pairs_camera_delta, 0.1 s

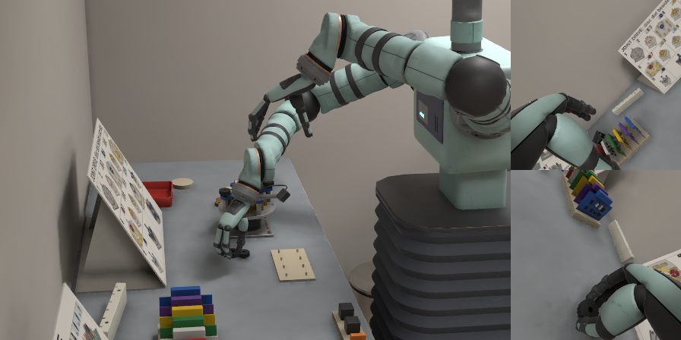R -51 180 1889, -1 94 34, -69 24 -68, 22, tips 12 19 105, 18 54 106, 4 54 105. L 46 -67 1530, -1 94 34, 99 -3 11, 81, tips 13 10 103, 18 -89 104, 3 -90 105. Base. Camera 859, 0 -94 -34

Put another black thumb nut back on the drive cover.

R: position x=+0 y=-5 z=-2 rotation rx=+0.0 ry=+0.0 rz=-0.1 grip=-15 thumb thumb_x=+1 thumb_y=+8 thumb_z=-1 index index_x=+0 index_y=-6 index_z=-2 middle middle_x=+0 middle_y=-2 middle_z=-1 | L: position x=+0 y=+0 z=+0 rotation rx=-0.1 ry=+0.0 rz=+0.0 | base forward=+0 left=+0 turn_left=+0.0
